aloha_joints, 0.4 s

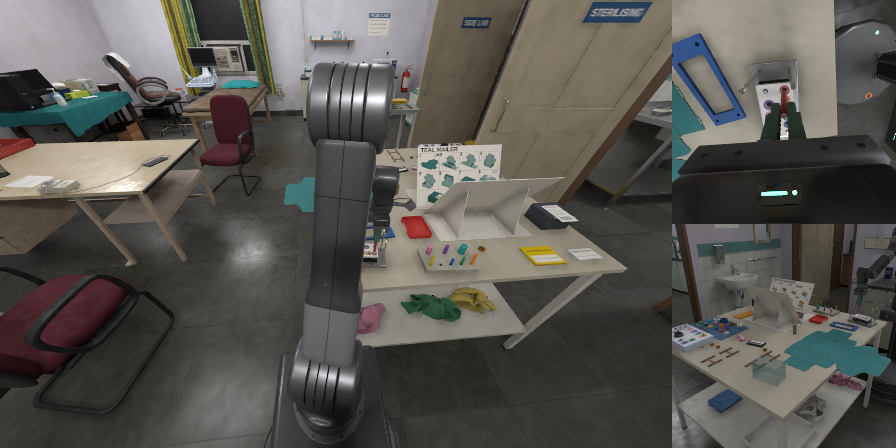R joints 16 30 93 0 56 81, 473 -188 136, 0 0 -100, -99 13 0, 9. Torso joints 443. Base. Head -4 40. Camera -84 -7 674, 76 -5 -64, -7 -100 0
[0.282, 0.529, 1.625, -0.001, 0.984, 1.420, 0.08, 0.443, 0.000, 0.000, 0.000, -0.070, 0.700]

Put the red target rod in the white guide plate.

[0.283, 0.544, 1.639, -0.001, 0.955, 1.419, 0.00, 0.443, 0.000, 0.000, 0.000, -0.068, 0.699]
